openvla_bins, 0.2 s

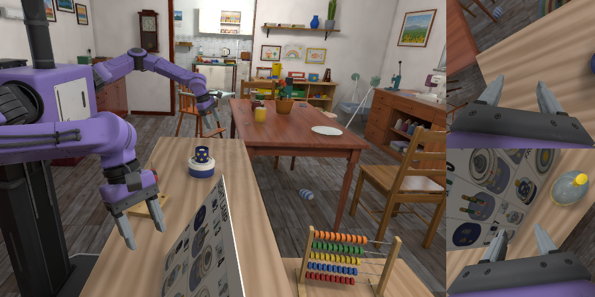R -157 173 566, 26 94 22, -73 34 -60, 56. L -49 -129 1385, 33 83 44, -51 55 -66, 68. Base. Camera 1328, 5 -93 -37

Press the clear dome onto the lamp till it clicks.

115 148 97 121 128 131 151 128 128 129 128 128 128 183 128 128 128
